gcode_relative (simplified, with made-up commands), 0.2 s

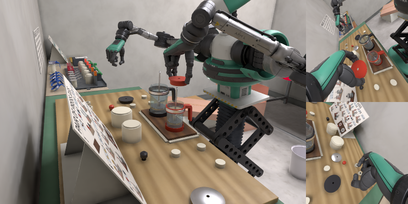R 512 -278 225, 0 0 -100, 77 64 0, 14, tips 17 26 106, 17 67 108, 6 43 74, -10 40 66, -22 39 60. L 430 210 280, 1 1 -100, -12 99 0, 63, tips 15 -9 124, 24 -86 126, 6 -87 125, -10 -43 56, -22 -42 51. Base. Camera 799 831 466, -38 -85 -36, -92 40 1

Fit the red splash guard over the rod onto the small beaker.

T1 G91 G1 X0.0 Y0.0 Z0.0 A0.0 B0.0 C0.0 S14.6
T2 G91 G1 X-7.9 Y-43.5 Z-9.1 A0.6 B-0.1 C-3.5 S47.7
